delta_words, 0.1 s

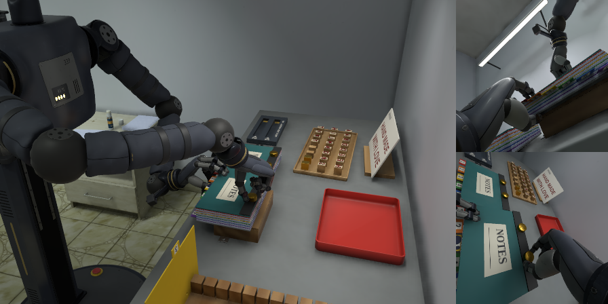R 51 547 845, 0 100 -1, 84 1 54, 8, tips 18 32 124, 15 66 125, 7 44 67, -10 40 60, -21 40 54. L -26 584 990, 93 20 -29, -19 98 6, 35, tips 15 -21 124, 24 -71 125, 7 -71 125, -11 -43 55, -22 -42 51. Base. Camera 1433, -1 45 89, 100 2 0

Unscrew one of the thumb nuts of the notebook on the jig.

R left 1 away 3 ccw 19 close 8t496511496i502485496m500500497r500501498l500501498 L right 1 near 1 tipaway 0 close 15t506454479i497522493m499519493r501500499l500500500 B500500500
